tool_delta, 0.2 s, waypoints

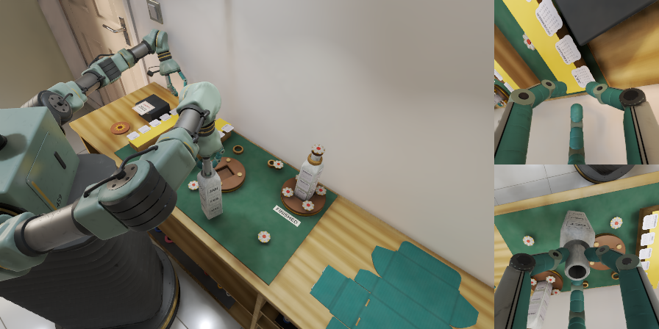R -92 623 533, 0 100 1, -16 -1 99, 23, tips 0 -19 145, 17 10 146, -17 11 146. L -297 779 1131, 30 86 -40, -65 50 57, 30, tips 0 22 147, 20 -12 146, -20 -12 147. Base. Camera 898, 3 75 66, 100 -4 0

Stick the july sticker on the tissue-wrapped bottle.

R523531512500499496485t500520489i477486486m526485483 L495518518500500500499i500499501m500500500 B500500500
